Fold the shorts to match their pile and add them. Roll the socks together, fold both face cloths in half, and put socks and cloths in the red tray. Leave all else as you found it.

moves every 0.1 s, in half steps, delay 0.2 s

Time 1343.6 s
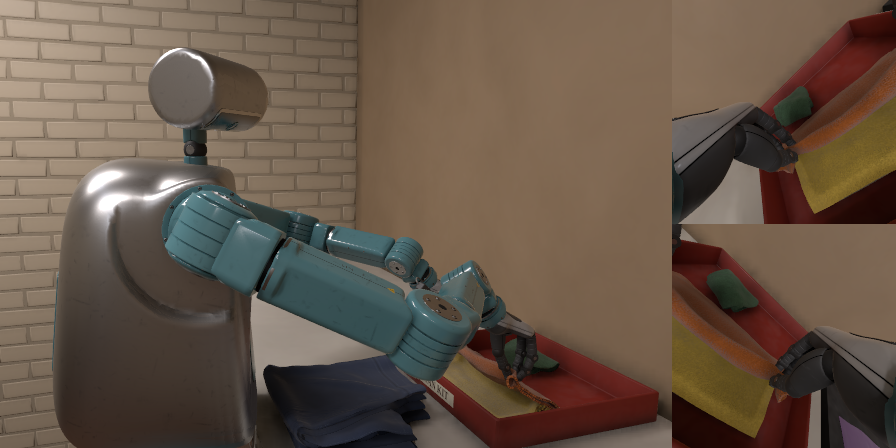C509 R581617501506600502595493532001t517537624i522554625m505553625e527571423 L564617555506600502405507468001t516462625i524445626m503447625e475562583

R474538492496500511500 L474538492495500509500
R483524496 L483522494497502507500
R494510499 L493508497
L500500500
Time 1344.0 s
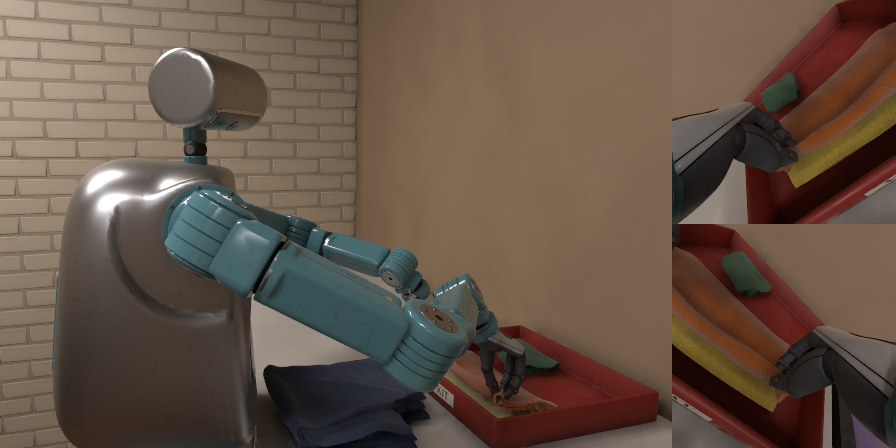C509 R576624499500600500595500531001t517537624i522554625m505553625e526573423 L558624553500600500405500468001t516462625i524445626m503447625e473564584

hold
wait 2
R494510499 L494510499502498500500
R490518498 L490520498
R491514497 L491516497
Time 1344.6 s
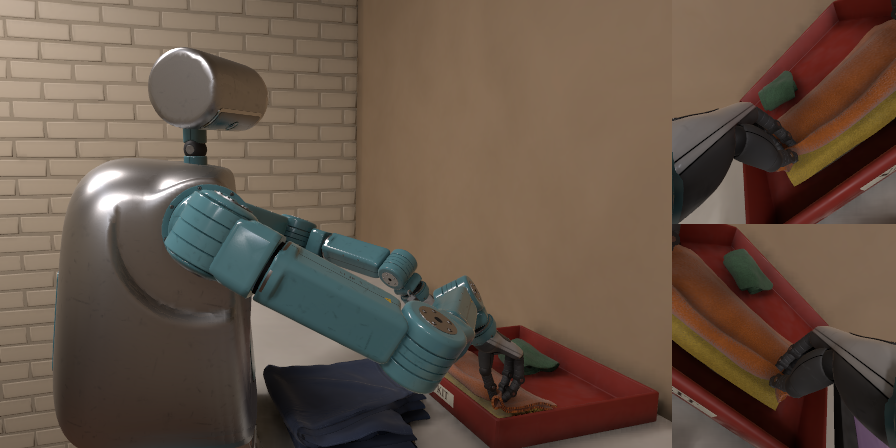C509 R575625499500600500595500532001t517537624i522554625m505553625e525574422 L558625553500600500405500468001t516462625i524445626m503447625e473564584

hold
R500502500
hold
hold
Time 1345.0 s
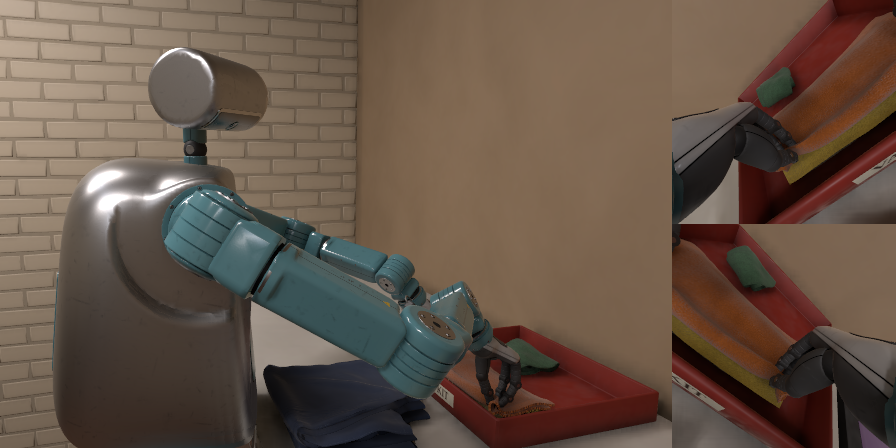C509 R574627499500600500595500532001t517537624i522554625m505553625e525575422 L557627552500600500405500468001t516462625i524445626m503447625e473565584

hold
Rt501520491i498490495m499497497 Lt501480491i496512495m501502498
Rt499500498i499506499m499510500 Lt499500498i498496499m501490500
Rt498486500i500516500m499518500 Lt499515500i498485500m501488500
Rt499483501i501518501m500517501 Lt500518500i499483500m500482501
Rt499484501m500512501 Lt500517501i499486500m500487501
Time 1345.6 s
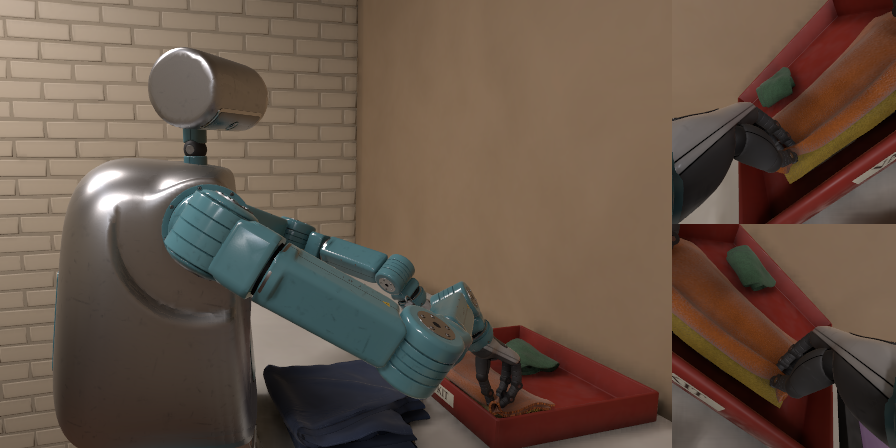C509 R574627499500600500595500532011t516535623i521560624m504561625e525575422 L557627552500600500405500468009t515464624i522440625m504439624e473565584

Rt500494500i500505500m500504500 Lt500507500i500495500m500493501
Rm500501500 Lt500501500m500499500
Ri500499500 Li500501500
hold
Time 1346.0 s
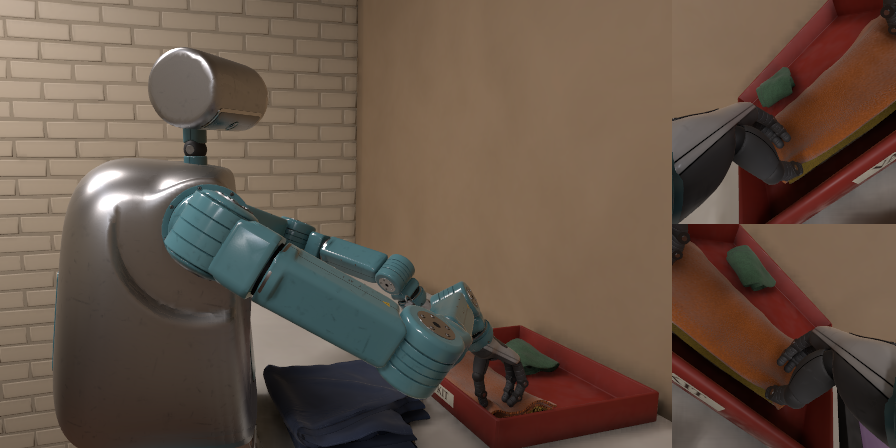C509 R574627499500600500595500532036t515521624i521572625m504572625e525575422 L557627552500600500405500468036t515479624i521428626m504428625e473565584

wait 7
R500500498
hold
hold
hold
R500476500 L498476500
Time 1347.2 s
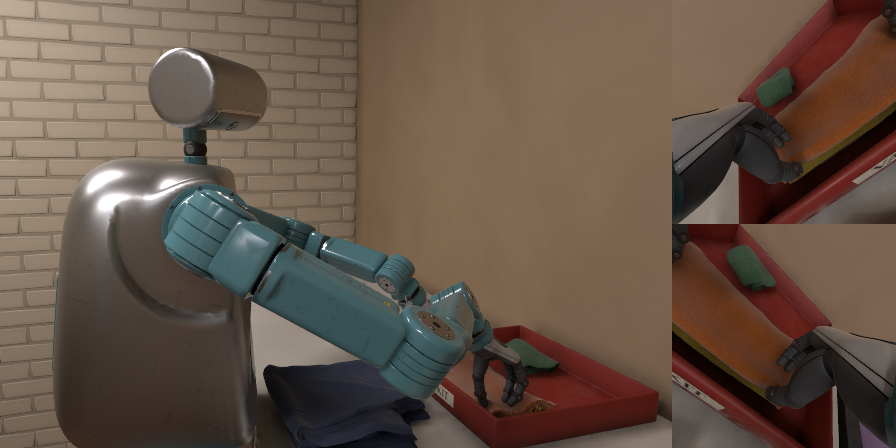C509 R574627498500600500595500532036t515521624i521572625m504572625e525575422 L557627552500600500405500468036t515478624i521428625m504428625e473565584

R500450500502500500500 L496450499498502498500
R497438496e514472488 L494436499
R493440495 L490440501
R491440491 L486442500
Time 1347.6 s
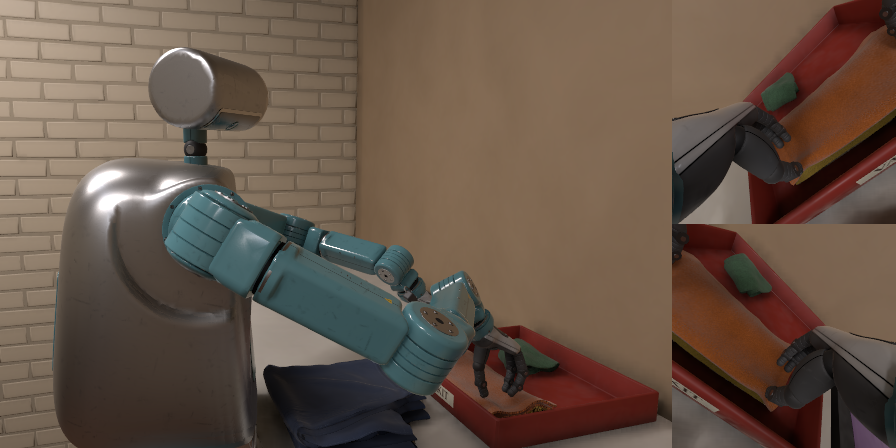C509 R574619498500600501595500532036t515521624i521572625m504572625e526572420 L556619552501600500405501469035t515478624i521428625m504428625e472562586

R488442488 L480444501
R482446487 L474446500e491470520
R476452485 L469450498
R471456482 L463456495
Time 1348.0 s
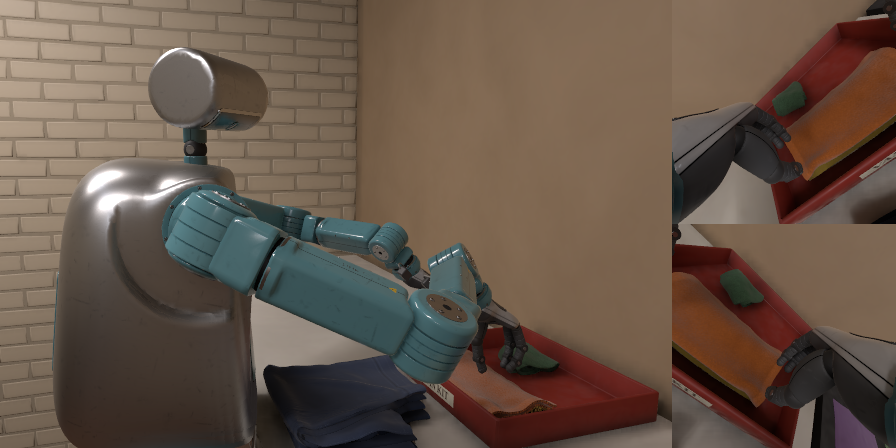C509 R571607496500600501595500532036t515521624i521572625m504572625e528567417 L552607552501600500405501469035t515478624i521428625m504428625e470556591

R463460479 L459460494
R456462476 L452462493
R454466477 L450466491
R469480484 L467480495
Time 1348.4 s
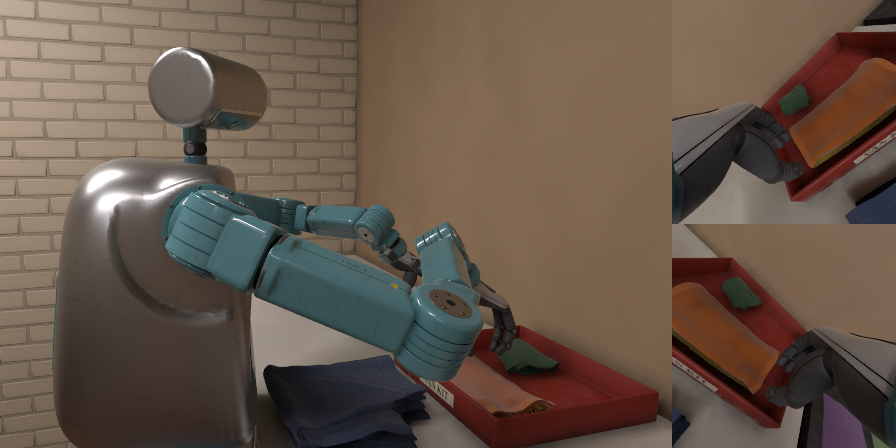C509 R563598492500600501595499532036t515521624i521572625m504572625e529565412 L543598551501600500405501469035t515478624i521428625m504428625e466552595

hold
L500500500500500502500
hold
R500498498t500497500i500503500m500503500 L498500502500502500500t500503500i500498500m500497500
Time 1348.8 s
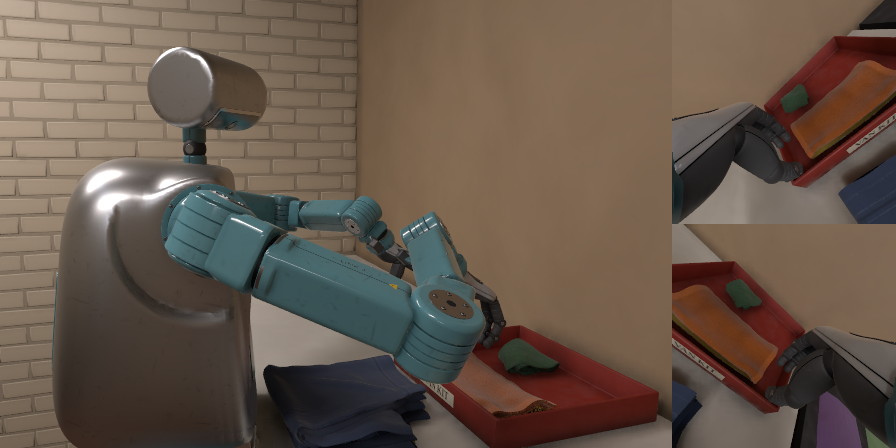C509 R559595490500600501595500532036t515521624i521572625m504572625e528565410 L539595551501600500405501469035t515478624i521428625m504428625e464552597

R493494491500496500500t500491500i500509500m500509500 L495502523500514500500t500508500i500492500m500492500
R487492484500492500500t500486500i500514500m500514500e499492478 L495504545500528502500t500513500i500487500m500487500
R483490482498490500500t500483500i500517500m500516500e500488472 L492504556500534502500t500517500i500483500m500484500
R483488480498488500500t500482500i500518500m500517500 L492504558500536500500t500518500i500482500m500482500
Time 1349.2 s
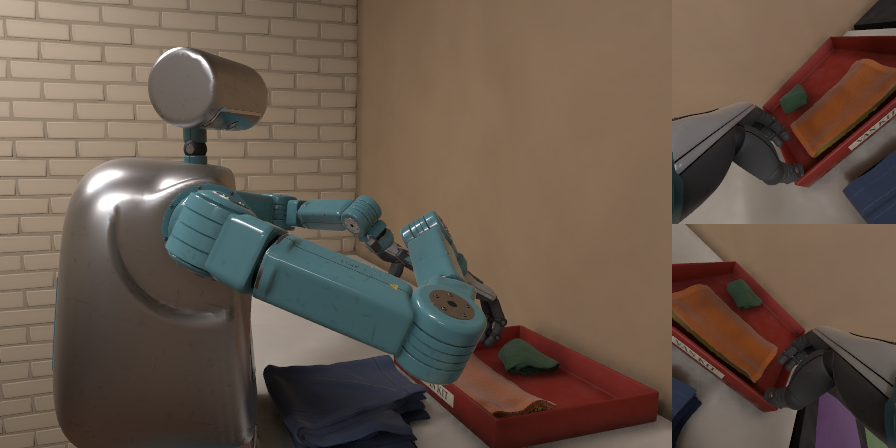C509 R558594488500600501594500534051t515514624i521580626m504580625e528564408 L538595555500600500402500479050t515485625i521421626m504421625e460551600

R485490480500488500500t500483500i500516500m500518500 L492504558500534500500t500518499i500486500m500482500
R485490478500490500500t500485499i500511500m500515500 L493504560500534500500t500515499i500486499m500484500
R485488478500490500500i500508498 L493506560500536500500t500510499e460486518
R483488478498488500500 L493508560500536500500t500505499i500494499
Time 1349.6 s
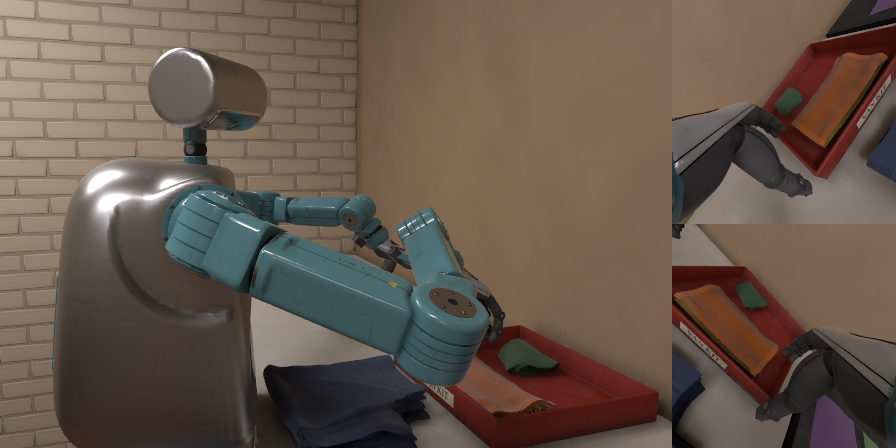C509 R555592483500600500591500542095t515492624i522602626m504602626e528562402 L537596568500600500400500504093t515507624i521400626m504398626e449549606

R482490476498488502500 L493508562500534500500
R484490476500486502500t500499500 L493510562500536500500
R484488476500486500500 L495512561502536500500
R482486476500486500500 L495514561502536500500
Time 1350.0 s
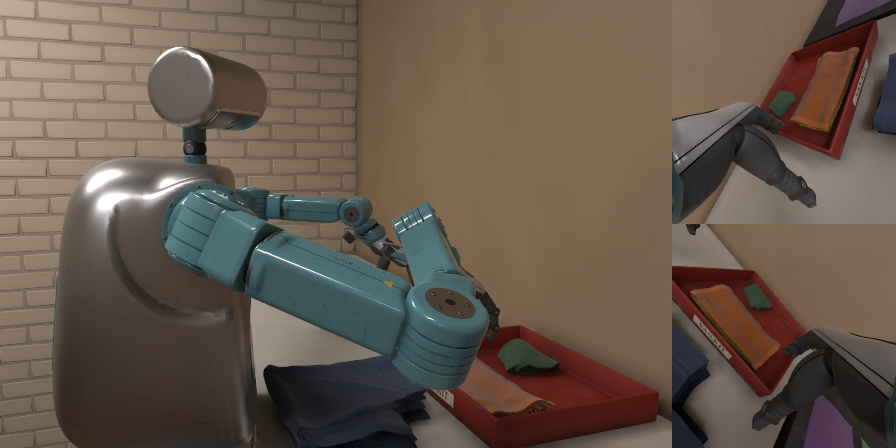C509 R551589478500600500587500550096t515488623i521602625m504606626e526560395 L535598581500600500405500530096t515512623i521396625m504394626e443548608

R482488474500484500500 L495516563500536500500
R482488474500484500500 L496518565500536500500
R482488474500486500500 L496518565502536500500
R484488474500486502500 L495518561502534500500
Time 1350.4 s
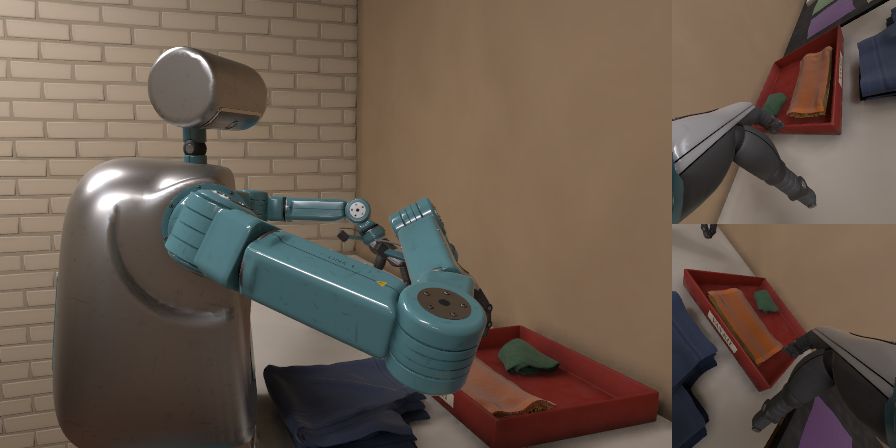C509 R547587473501600500580500560096t515488623i521602625m504606626e523558388 L534601594500600500416500554096t515512623i521396625m504394626e444550607

R489492483 L497512537502522500500
L500504514
hold
L500500500
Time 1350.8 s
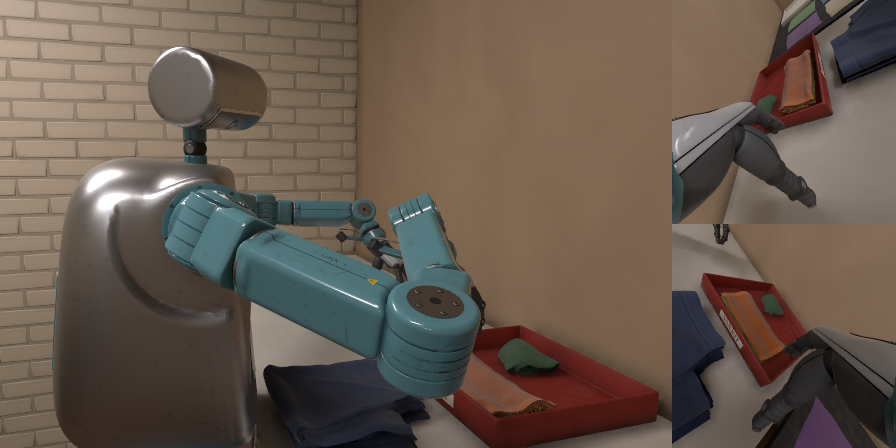C509 R545585470500600500576500565096t515488623i521602625m504606626e521556383 L533604603500600500425500567096t515512623i521396625m504394626e449552605

hold
hold
hold
hold
R525506480500486500500
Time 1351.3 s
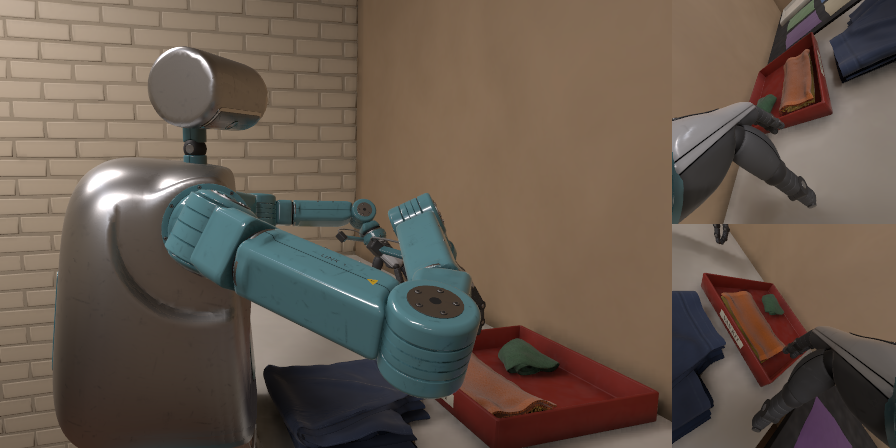C509 R545585470500600500576500564096t515488623i521602625m504606626e521557383 L533604603500600501425499566096t515512623i521396625m504394626e449552605

R551512462500474500500
R564516452500470500500
R564518454500470498500
R563520458500468498500
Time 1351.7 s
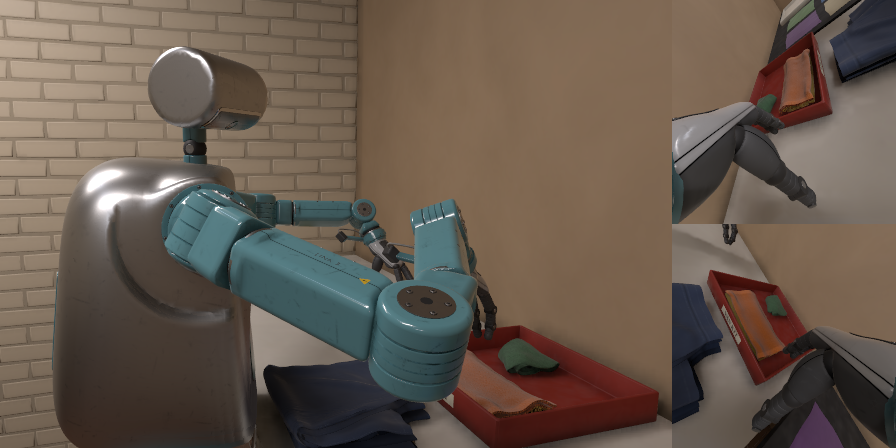C509 R553587463500600500566500575096t515488623i521602625m504606626e517555377 L533604603500600501425499566096t515512623i521396625m504394626e449552605

R563522460500468500500
R565526460500470500500
R565528462500470498500
R564532466500470498500
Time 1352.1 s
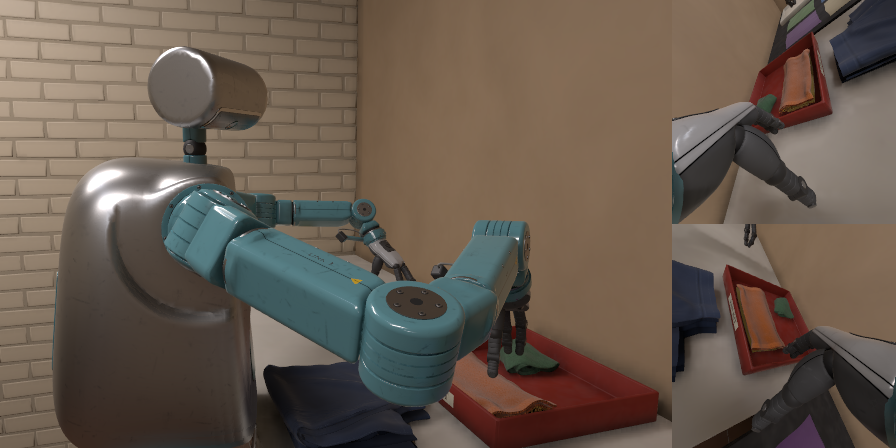C509 R569593453500600500545500589096t515488623i521602625m504606626e516555376 L533604603500600501425499566096t515512623i521396625m504394626e449552605

R564536468500470500500
R568540468500472498500
R564538470500474498500
R540524482498482498500
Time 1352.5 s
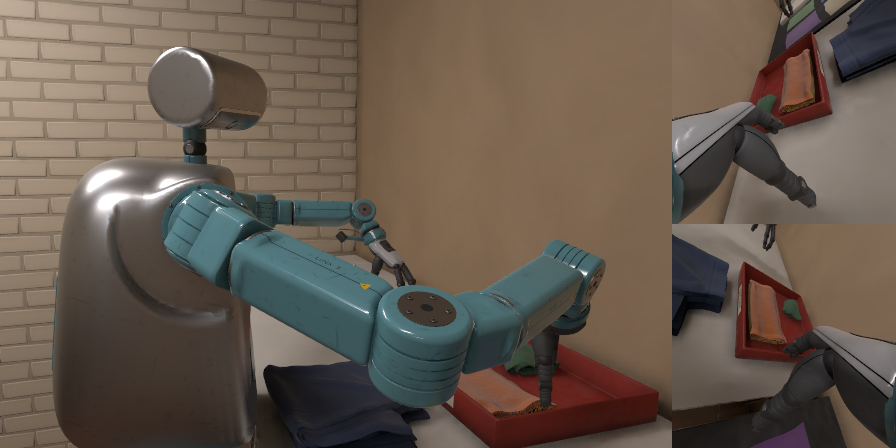C509 R581599447500600501527500596096t515488623i521602625m504606626e520558382 L533604603500600501425499566096t515512623i521396625m504394626e449552605

hold
hold
hold
R472484500500512500500 L478482477498488500500
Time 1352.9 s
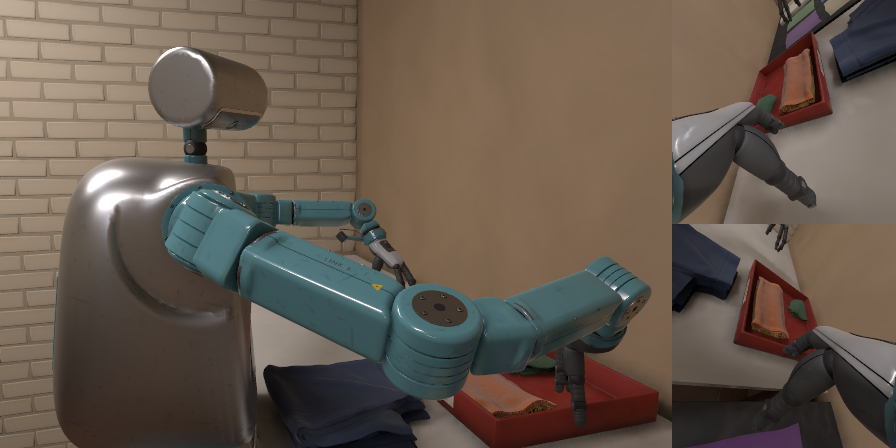C509 R586602445500600500520500598096t515488623i521602625m504606626e522559387 L533604603500600501425499566096t515512623i521396625m504394626e449552605

R440466505500524500500 L457464454498476500500
R422456506500530500500 L443452444500472500500
R422456506502530500500e460470437 L445454442500472500500e426466521
R426460507502528502500 L451456441498472500500
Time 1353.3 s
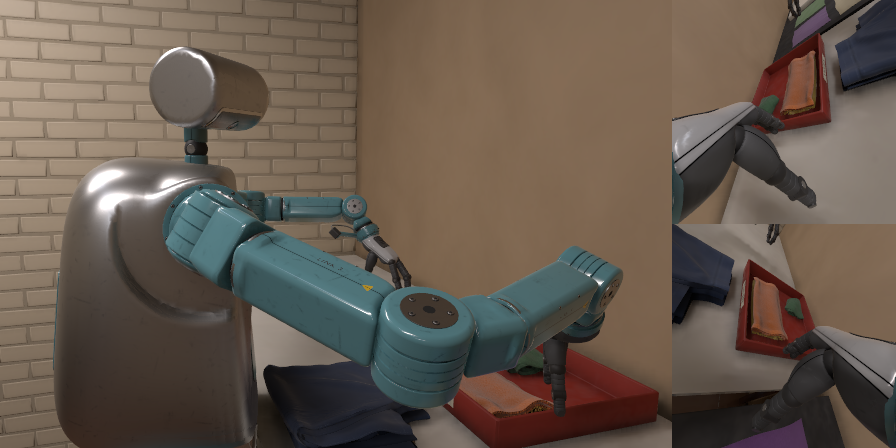C509 R576596446501600499533500594096t515488623i521602625m504606626e516557377 L526597595500600501417499555096t515512623i521396625m504394626e437548610

R427458509500528502500 L449456441498472500500
R425458509500528502500 L447454441498472500500
R424458507500528500500 L447456443498472500500
R426458507500528500500 L447456443498472500500
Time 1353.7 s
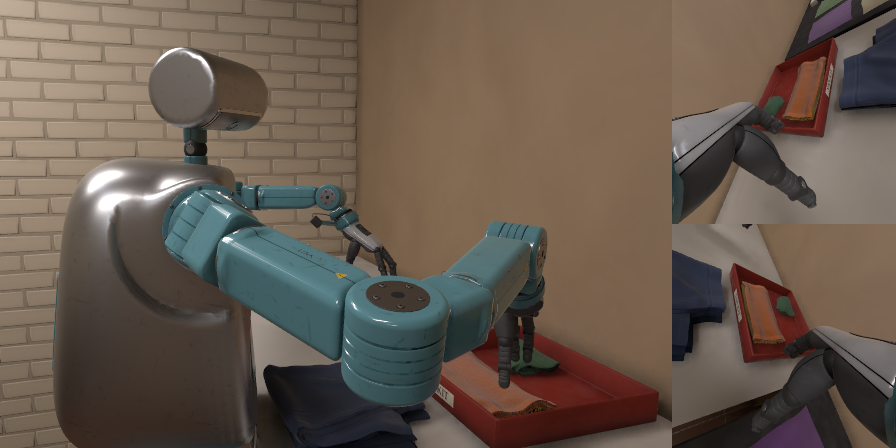C509 R560587447501600500552500585096t515488623i521602625m504606626e509550367 L515588583500600501407500537096t515512623i521396625m504394626e424542612

R432462506502528502500 L452458447498474500500
R456476505502518502500 L469474466498484500500
L490492487
hold
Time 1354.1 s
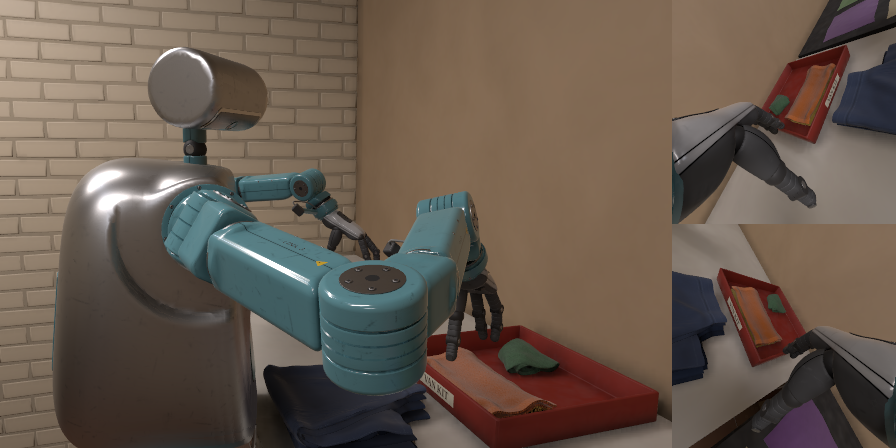C509 R546580448501600500567499574096t515488623i521602625m504606626e505546363 L505580572501600500402501520096t515512623i521396625m504394626e418539612

hold
hold
hold
L500500498
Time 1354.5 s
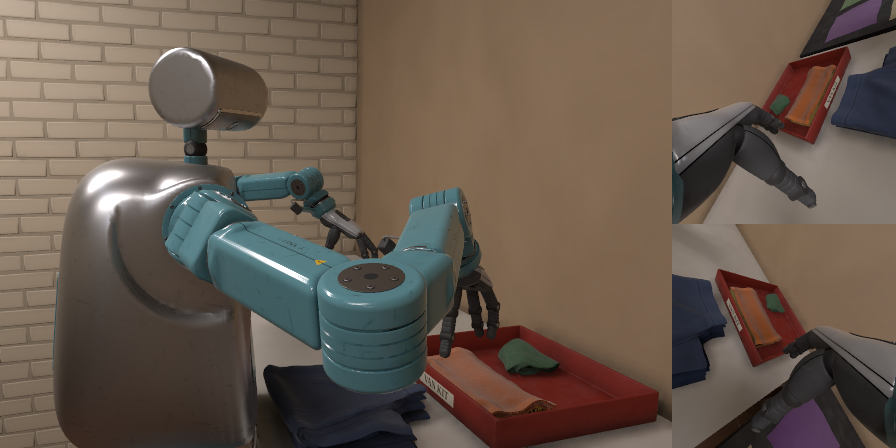C509 R546580449501600500567499574096t515488623i521602625m504606626e505546363 L505580572500600500402500520096t515512623i521396625m504394626e418539612

hold
hold
hold
hold
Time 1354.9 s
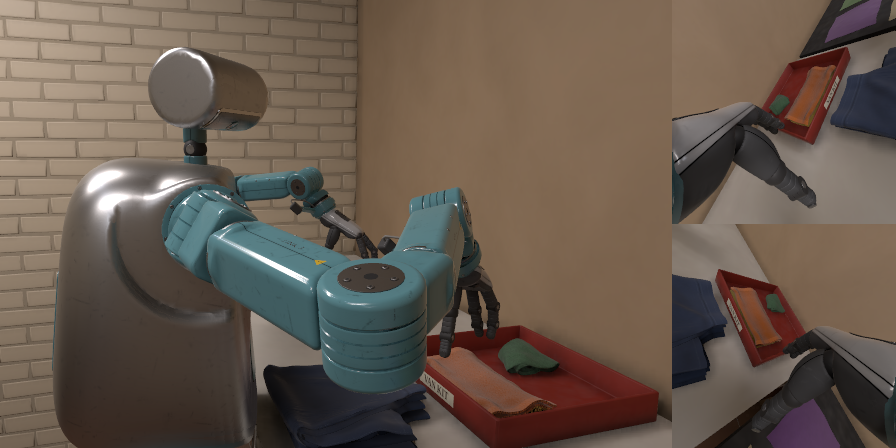C509 R547580449500600500567499574096t515488623i521602625m504606626e505546363 L505580572500600500402500520096t515512623i521396625m504394626e418539612

hold
hold
hold
hold
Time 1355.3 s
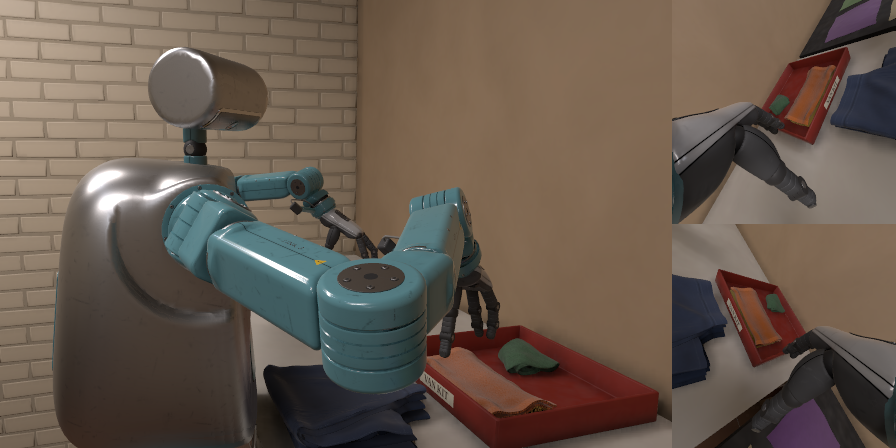C509 R547580449500600500567499574096t515488623i521602625m504606626e505546363 L505580572500600500402500520096t515512623i521396625m504394626e418539612

hold
hold
hold
hold
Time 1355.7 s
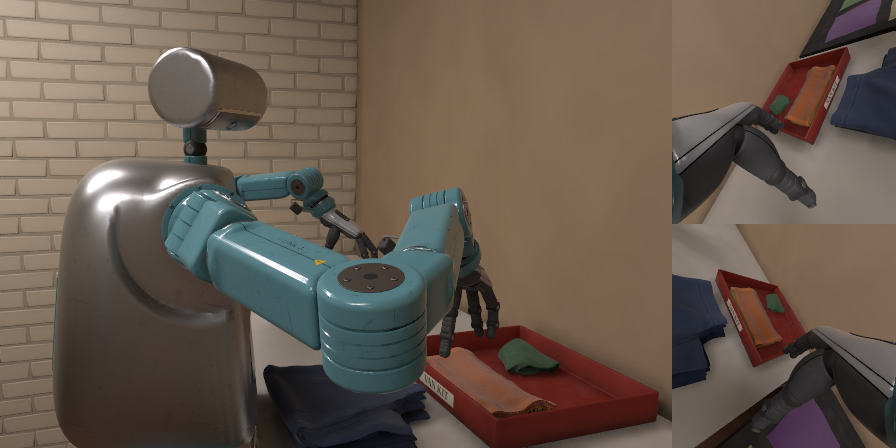C509 R547580449500600500567499574096t515488623i521602625m504606626e505546363 L505580572500600500402500520096t515512623i521396625m504394626e418539612

done
